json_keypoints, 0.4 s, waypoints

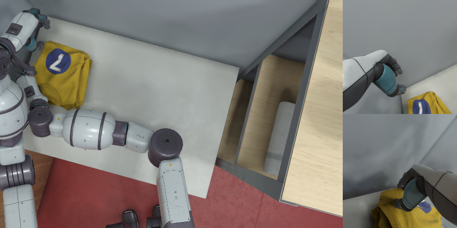R 846 261 866, 41 10 -91, 88 21 42, 41, tips 23 27 153, 30 89 155, 6 89 154. L 929 113 1125, 15 -6 -99, -91 37 -17, 40, tips 22 -28 153, 30 -88 154, 6 -89 154. Base. Camera 526 -243 2134, 8 -2 -100, -16 -99 0
{"right": {"points": [796.9, 248.5, 975.0, 819.0, 254.0, 853.4, 872.7, 267.1, 879.0], "thumb": [23.0, 27.4, 152.8], "index": [30.2, 88.7, 154.9], "middle": [5.8, 88.6, 154.4]}, "left": {"points": [911.1, 120.9, 1243.4, 901.9, 124.8, 1120.1, 957.0, 102.2, 1130.0], "thumb": [21.6, -27.5, 153.4], "index": [29.9, -87.9, 154.4], "middle": [6.0, -88.6, 154.2]}, "base": [0.0, 0.0, 0.000]}

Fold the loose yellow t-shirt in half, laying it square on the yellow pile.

{"right": {"points": [795.5, 245.3, 989.4, 817.7, 250.9, 867.7, 871.5, 264.0, 893.4], "thumb": [22.0, 27.4, 153.8], "index": [30.0, 88.7, 154.5], "middle": [5.8, 88.5, 154.3]}, "left": {"points": [911.2, 121.1, 1243.2, 901.9, 125.1, 1119.8, 957.4, 102.4, 1129.9], "thumb": [21.4, -27.3, 153.1], "middle": [5.8, -89.2, 154.7]}, "base": [-0.1, -0.2, -0.001]}
